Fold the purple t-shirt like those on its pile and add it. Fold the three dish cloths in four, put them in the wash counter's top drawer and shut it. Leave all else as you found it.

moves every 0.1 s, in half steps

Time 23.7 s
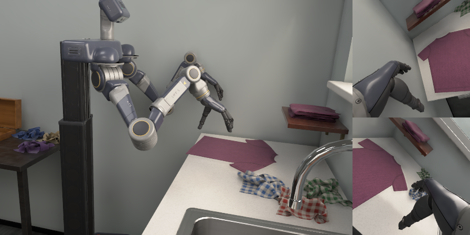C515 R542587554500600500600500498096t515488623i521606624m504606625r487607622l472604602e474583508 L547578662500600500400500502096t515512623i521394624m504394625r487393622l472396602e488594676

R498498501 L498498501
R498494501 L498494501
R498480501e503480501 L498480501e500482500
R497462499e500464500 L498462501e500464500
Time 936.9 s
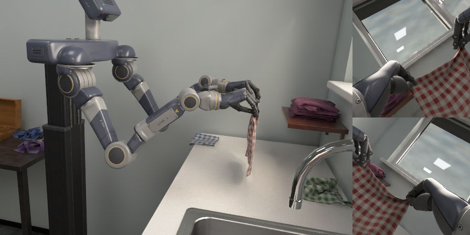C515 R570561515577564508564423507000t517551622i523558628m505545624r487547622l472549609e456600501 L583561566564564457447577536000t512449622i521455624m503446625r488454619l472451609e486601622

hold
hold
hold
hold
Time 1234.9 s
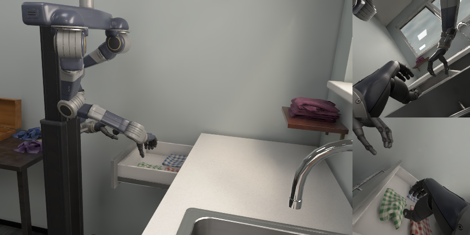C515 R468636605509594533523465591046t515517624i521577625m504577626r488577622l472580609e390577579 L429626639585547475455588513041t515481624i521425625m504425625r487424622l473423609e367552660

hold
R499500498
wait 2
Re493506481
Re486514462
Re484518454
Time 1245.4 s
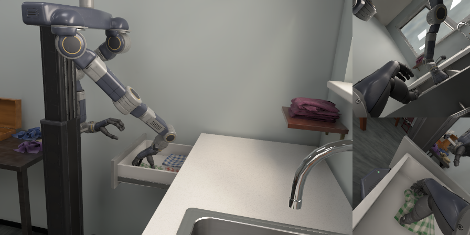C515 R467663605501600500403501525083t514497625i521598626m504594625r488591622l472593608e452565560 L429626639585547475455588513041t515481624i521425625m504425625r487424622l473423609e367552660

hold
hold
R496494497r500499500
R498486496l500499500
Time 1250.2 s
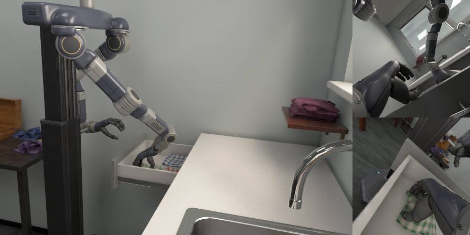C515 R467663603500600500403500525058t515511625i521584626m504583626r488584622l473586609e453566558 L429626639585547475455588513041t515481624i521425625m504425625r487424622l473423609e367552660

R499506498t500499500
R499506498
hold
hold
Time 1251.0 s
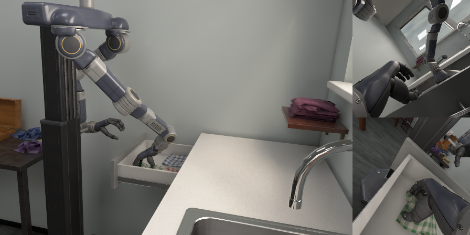C515 R468663603500600500403500525058t515511624i521584626m504583625r488584622l473586609e453566558 L429626639585547475455588513041t515481624i521425625m504425625r487424622l473423609e367552660

hold
R497504499t499494500i500504500m500505500r500504500l500505499
R495504498t499483499i500512500m499515499r500512500l500509498
R495504498t499477498i500515500m499521499r500515500l500511496
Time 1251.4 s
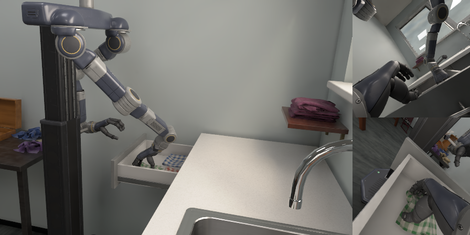C515 R467664603500600500403500525069t515505625i521589626m504589625r488590622l472591608e452566558 L429626639585547475455588513041t515481624i521425625m504425625r487424622l473423609e367552660

R495504498t500480497m500519498l500508497
R493504499t501487497m500513498l500505498
R491502500m500508499
R491502500t500498500m500497501
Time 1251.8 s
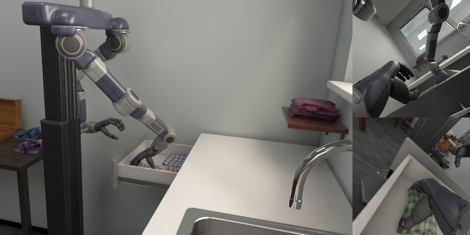C515 R466664603500600500403500525096t515485622i521599626m504608623r488600622l472599605e452566558 L429626639585547475455588513041t515481624i521425625m504425625r487424622l473423609e367552660

R493504499t500505502i501501499m500492502
R495504498t500513504i501500500m500495502r500497500l500498501
R494506501t501518504i500497501m500497501
R493506499t501521503i500494501m500496501
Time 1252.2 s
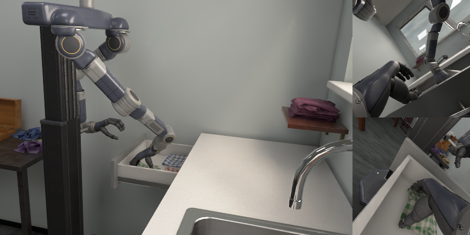C515 R465664603500600500403500525094t515492624i521599626m504603625r488598622l472598606e452566557 L429626639585547475455588513041t515481624i521425625m504425625r487424622l473423609e367552660

R491506500t501518502i500494501
Rr500499500
R492506497t501507500m500497500r500498500l500498501
R494506496t500502500i500499500m500498500r500497500
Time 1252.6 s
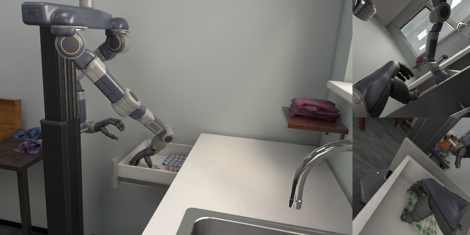C515 R464664604500600500403500525078t515504625i521594627m504600625r488596622l472597606e452567556 L429626639585547475455588513041t515481624i521425625m504425625r487424622l473423609e367552660

Rt500500499i500500499r500497500l500498501
R496504497t500499500r500497500l500498501
Rm500498500l500498501
Rr500497500l500498501
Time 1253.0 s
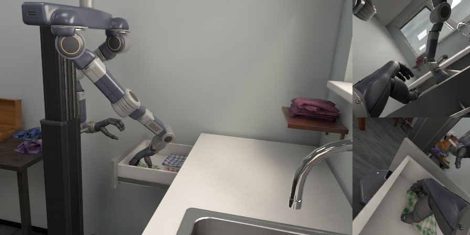C515 R464664604500600500403500525078t515503625i521594626m504599625r488592622l472593608e452567556 L429626639585547475455588513041t515481624i521425625m504425625r487424622l473423609e367552660

hold
R498504496t500499500
hold
R500498496
R500492496t501498500
R501482497
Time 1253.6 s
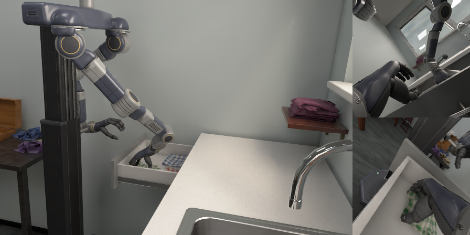C515 R464663603500600500403500525078t515503625i521594626m504598625r488591622l472593608e452567554 L429626639585547475455588513041t515481624i521425625m504425625r487424622l473423609e367552660

R505472496500498500500
R507466496500500500500
R507466496500504500500t500492499i500506499m500502500r500509500l500507497
R507466496500506500500
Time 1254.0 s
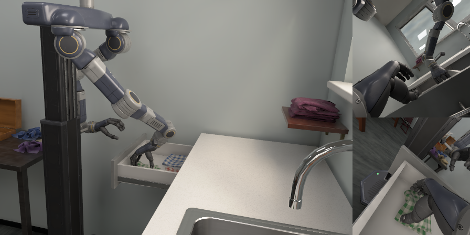C515 R466657603500600500403500526082t515500625i521595625m504598625r488593622l472594607e454566549 L429626639585547475455588513041t515481624i521425625m504425625r487424622l473423609e367552660

R509466496500506500500i500504500
R510468497500504500500
R512468497500504500500
R512468497500506500500
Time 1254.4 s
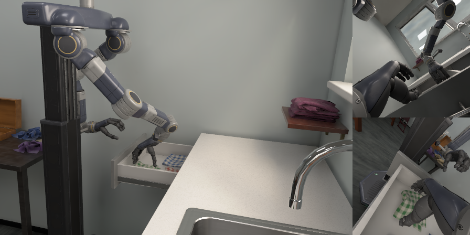C515 R468649602500600500405500530091t515494624i521599625m504600625r488600622l472600605e455565543 L429626639585547475455588513041t515481624i521425625m504425625r487424622l473423609e367552660

R510470497500506500500
R508478498
R505486497500502500500
R502494499
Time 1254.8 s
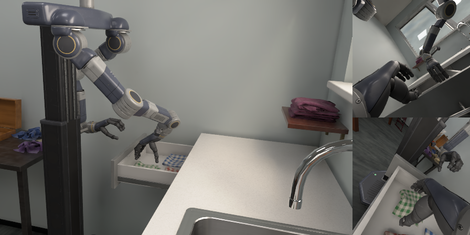C515 R470644602500600500405500533090t515494624i521599625m504600625r488600622l472600605e456564541 L429626639585547475455588513041t515481624i521425625m504425625r487424622l473423609e367552660

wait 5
R497500499
hold
hold
hold
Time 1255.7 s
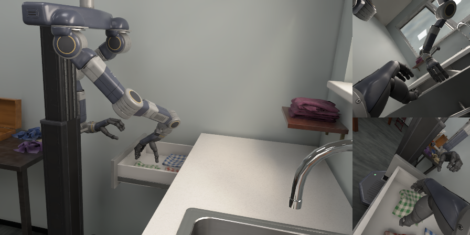C515 R470644602500600500406500533090t515494624i521599625m504600625r488600622l472600605e456564541 L429626639585547475455588513041t515481624i521425625m504425625r487424622l473423609e367552660

R496500500t500509500i500492500m500491500r500492500l500493503
R495502503500498500500t500513500i500488500m500487500r500488500l500490504
R491504504500496500500t500512500i500489500m500488500r500489500l500491503
R488504508500496500500t500505500i500498500m500498500
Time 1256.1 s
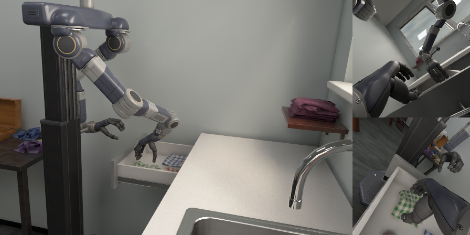C515 R469645603500600500405500531066t515507624i521587626m504587625r488588622l472589609e456564542 L429626639585547475455588513041t515481624i521425625m504425625r487424622l473423609e367552660

R487504509500496500500t500518499i500491500m500495500l500498501
R488504508500496500500t500505500i500498500m500498500
R487506506500496500500t500513499i500492500m500494500
R486506507500496500500t500492500i500503500m500501500
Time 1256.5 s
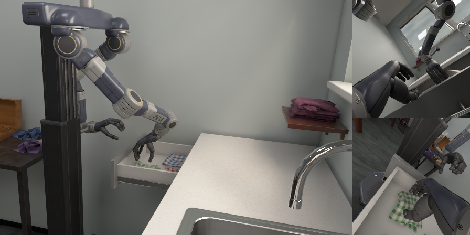C515 R467646605500600500404500528049t515518624i521581626m504583625r488587622l472588610e455565543 L429626639585547475455588513041t515481624i521425625m504425625r487424622l473423609e367552660

R487506509500496500500
R488506508500496500500
R489504505503496501500
R493502504
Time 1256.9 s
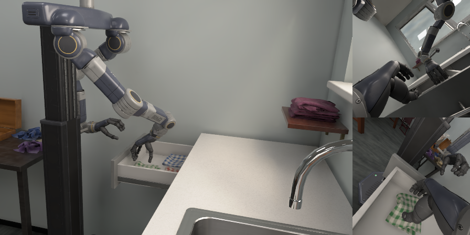C515 R464647606499600501403499525062t515509624i521586626m504586625r488587622l472588610e455565545 L429626639585547475455588513041t515481624i521425625m504425625r487424622l473423609e367552660

R496500502500498500500
hold
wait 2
R499502498
R499508498
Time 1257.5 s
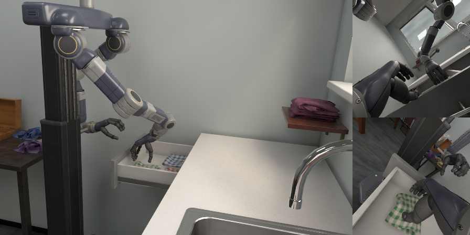C515 R464648607500600500403500525062t515509624i521586626m504586625r488587622l472588610e455565546 L429626639585547475455588513041t515481624i521425625m504425625r487424622l473423609e367552660

R497516499
R497520499
R499522498
R500524500
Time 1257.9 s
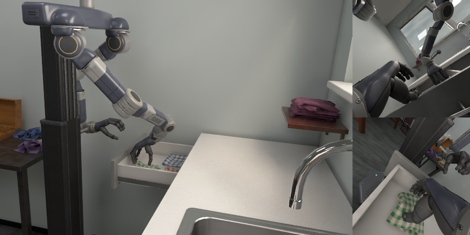C515 R464652606499600500403499525062t515509624i521586626m504586625r488587622l472588610e454566548 L429626639585547475455588513041t515481624i521425625m504425625r487424622l473423609e367552660

R498526501
R497524499
R499524498
R500524500
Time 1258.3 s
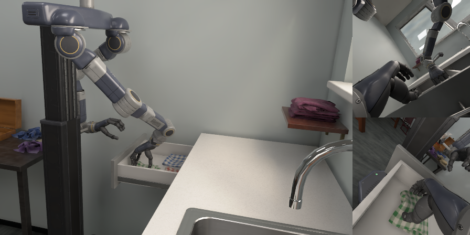C515 R464657606499600500403499525062t515509624i521586626m504586625r488587622l472588610e453566553 L429626639585547475455588513041t515481624i521425625m504425625r487424622l473423609e367552660

R498524501
R499522498500500500500
R499516498
R500510500
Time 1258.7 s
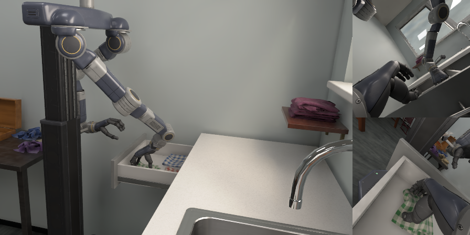C515 R464662606499600500403499525062t515509624i521586626m504586625r488587622l472588610e452566558 L429626639585547475455588513041t515481624i521425625m504425625r487424622l473423609e367552660

hold
hold
R499500498
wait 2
R497500499
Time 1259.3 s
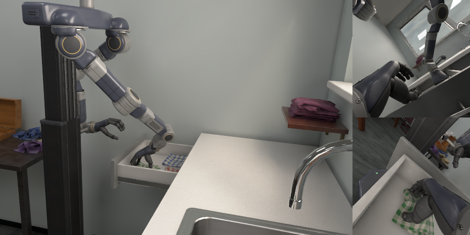C515 R464663607499600500403499525062t515509624i521586626m504586625r488587622l472588610e452566559 L429626639585547475455588513041t515481624i521425625m504425625r487424622l473423609e367552660

R497504499t500499500
hold
R499504498
hold
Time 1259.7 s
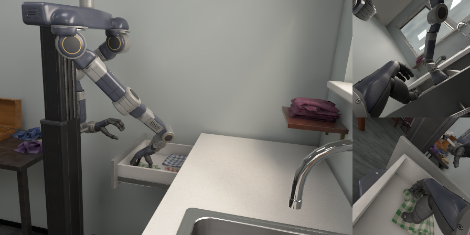C515 R464663607500600500403500525063t516508624i521586626m504586625r488587622l472588610e452566560 L429626639585547475455588513041t515481624i521425625m504425625r487424622l473423609e367552660

R499504498
R498506496501500502500t499499501
hold
hold
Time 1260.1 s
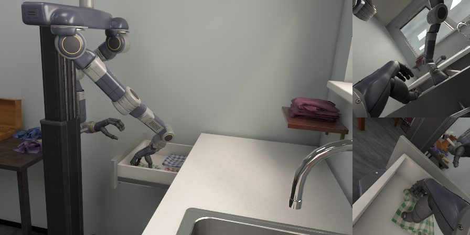C515 R464663607500600500403500525062t516509625i521586626m504586625r488587622l472588610e452566560 L429626639585547475455588513041t515481624i521425625m504425625r487424622l473423609e367552660

R498506496t498499500
hold
Rt499502500i500499500m500499500r500494500l500494500
Rt499507500i500496500m500497500
Rr500495500
Rt499504500r500497500l500498499
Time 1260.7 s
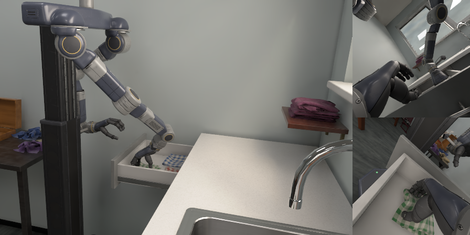C515 R465663607500600500403500525057t516511625i521583626m504584625r488581622l472582610e452566560 L429626639585547475455588513041t515481624i521425625m504425625r487424622l473423609e367552660

Rt499504500i500498500m500498500r500497500l500498500
Rt499503500r500497500l500498500
Ri500499500
Rt499499501i500504501m500503501r499503501l500503500
R496504495t498489501i500513501m500512501r499514501l500510498
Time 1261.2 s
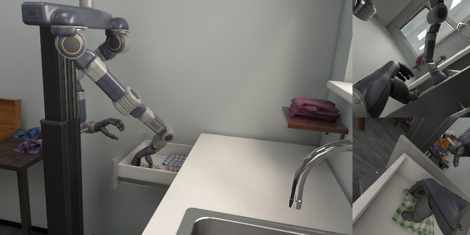C515 R465663607500600500403500525057t517511625i521582626m504583625r488579622l472581609e452566560 L429626639585547475455588513041t515481624i521425625m504425625r487424622l473423609e367552660

R499506494t498481499i500517500m500520500r500521500l500520495
R501506493t499480498i500516498m500517499r500518499l501516495
R502506495t500483497i500510498m500512499r500513499
R502504495t501488497i500506499m500509499l500505498
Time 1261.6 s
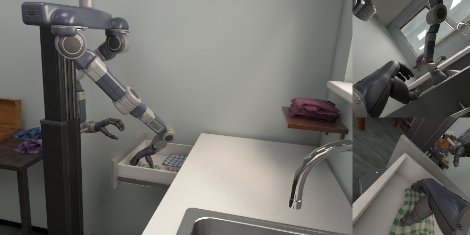C515 R465664607500600500403500525096t514491624i521602625m504602625r487601622l473599605e452565562 L429626639585547475455588513041t515481624i521425625m504425625r487424622l473423609e367552660

R502502495t501492497l500502499
R502502495t501495498i500499500
R503502496t501499499m500498500l500501500
R503502496t501501500l499501500
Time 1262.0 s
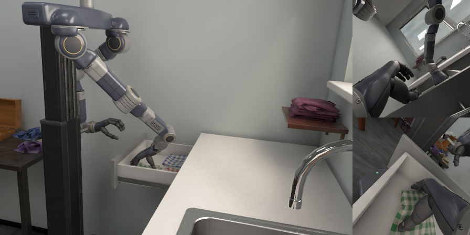C515 R466664606499600500403499525096t515484621i521600626m504607625r487604622l473602603e452565564 L429626639585547475455588513041t515481624i521425625m504425625r487424622l473423609e367552660

R503504496t501503501i500504499m500497501
R503504496t501505502
R502504495t501506502i500505499m500497501
Rt500507502i500502500m500496501
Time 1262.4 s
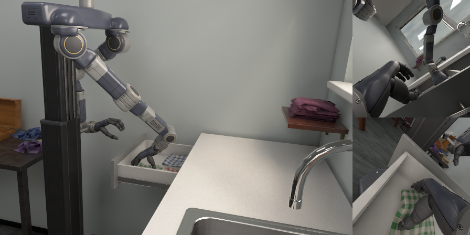C515 R467664606499600500403499525096t516487622i521604625m504606625r487604622l472602603e451564567 L429626639585547475455588513041t515481624i521425625m504425625r487424622l473423609e367552660

R499506494t500508502
Rm500495501
Rt499506501
Rm500494501
R495506494t498505501
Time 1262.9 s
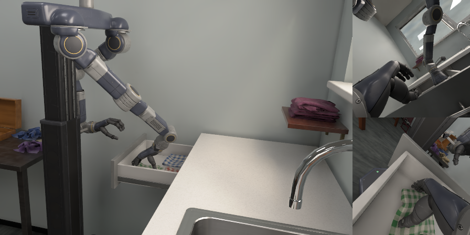C515 R468664606500600500403500525096t517490623i521604624m504606625r487604622l472602603e451564567 L429626639585547475455588513041t515481624i521425625m504425625r487424622l473423609e367552660

R495504494i500499501m499493501
R495498494
R497488495t497504500
R498474496m500498500
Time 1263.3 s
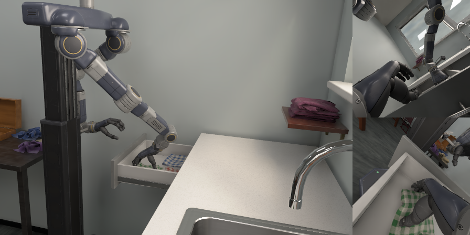C515 R468662606500600500403500525092t514494624i521603625m503600626r487604622l472602603e452564563 L429626639585547475455588513041t515481624i521425625m504425625r487424622l473423609e367552660

R498462496499502503500t500499500m501503499
R498458496499506503500t501496501
R501456497501510502500m500503500
R503456496502514504500t501498500m500502500
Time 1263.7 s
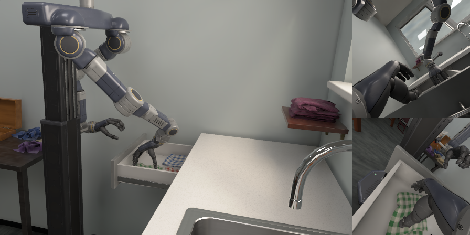C515 R468653605498600500405498530096t515491624i521603625m504603625r487604622l472602603e455565552 L429626639585547475455588513041t515481624i521425625m504425625r487424622l473423609e367552660

R502458495502516504500
R502460495502516504500
R501460493502516504500
R501458493502518504500
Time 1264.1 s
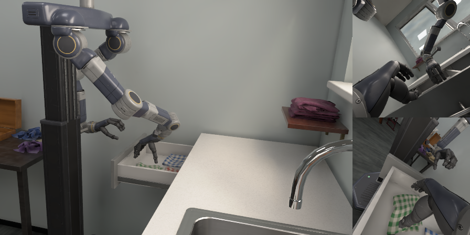C515 R469644604496600502409495542096t515490624i521603625m504604625r487604622l472602603e455565541 L429626639585547475455588513041t515481624i521425625m504425625r487424622l473423609e367552660

R501458493502518504500
R501460493503516505500
R500462491503514505500
R500464491502514504500
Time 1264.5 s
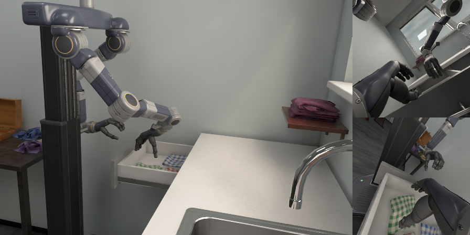C515 R469635603493600504415491552096t515490624i521603625m504604625r487604622l472602603e454566533 L429626639585547475455588513041t515481624i521425625m504425625r487424622l473423609e367552660

R499474494501512502500
R500484496
R499492498498502501500
R500496500
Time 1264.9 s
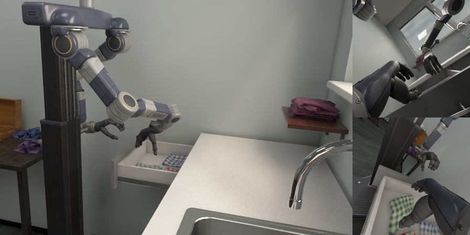C515 R469632602492600504418491556096t515490624i521603625m504604625r487604622l472602603e453566530 L429626639585547475455588513041t515481624i521425625m504425625r487424622l473423609e367552660

hold
hold
hold
Re486514507
Re473526513
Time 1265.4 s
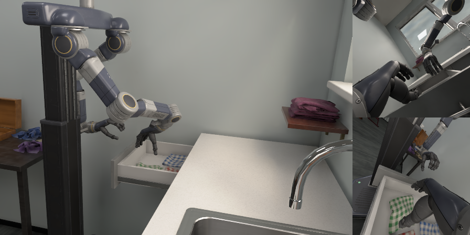C515 R470632602492600504418491556096t515490624i521603625m504604625r487604622l472602603e452567531 L429626639585547475455588513041t515481624i521425625m504425625r487424622l473423609e367552660

Re469530518
Re470528521
R498500501500500500500e471524523
Re472522525
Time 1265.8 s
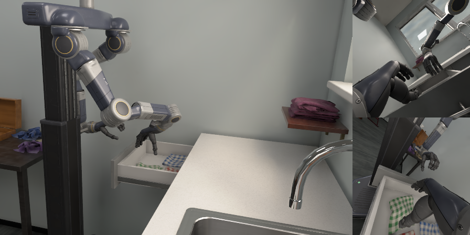C515 R469632602492600505418491556096t515490624i521603625m504604625r487604622l472602603e445573535 L429626639585547475455588513041t515481624i521425625m504425625r487424622l473423609e367552660

Re472520525
R499500498e474518524
Re477514525
Re477514527
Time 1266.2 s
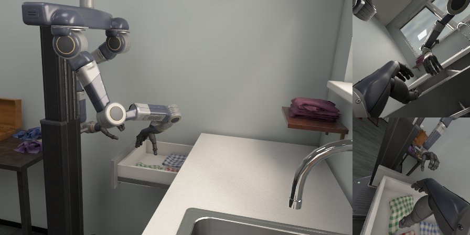C515 R469632602492600505418491556096t515490624i521603625m504604625r487604622l472602603e440577541 L429626639585547475455588513041t515481624i521425625m504425625r487424622l473423609e367552660

Re477512527
Re479510526
Re481508525
R499498498500502500500
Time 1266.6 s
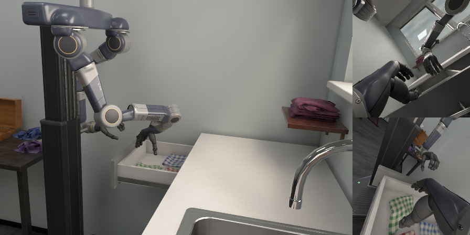C515 R469632602492600505418491556096t515490624i521603625m504604625r487604622l472602603e435579547 L429626639585547475455588513041t515481624i521425625m504425625r487424622l473423609e367552660

R498494496500504500500
R496488493503508501500
R495482489503510501500
R496476487503514501500
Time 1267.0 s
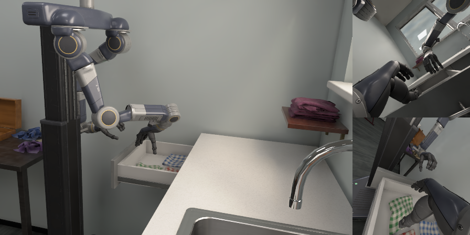C515 R469630601492599506421489560096t515490624i521603625m504604625r487604622l472602603e433580546 L429626639585547475455588513041t515481624i521425625m504425625r487424622l473423609e367552660

R496472482504518503500
R494466478504522505500
R492460475504526505500
R490456471506530504500
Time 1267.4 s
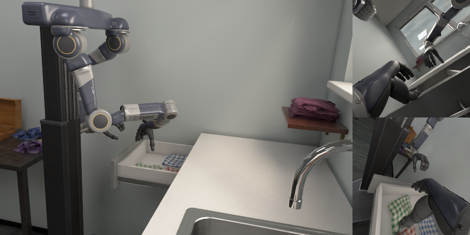C515 R468622597490599511432486572096t515490624i521603625m504604625r487604622l472602603e426583543 L429626639585547475455588513041t515481624i521425625m504425625r487424622l473423609e367552660

R490456467506532504500
R489456463505534506500
R489458463507534505500
R490462461506534504500
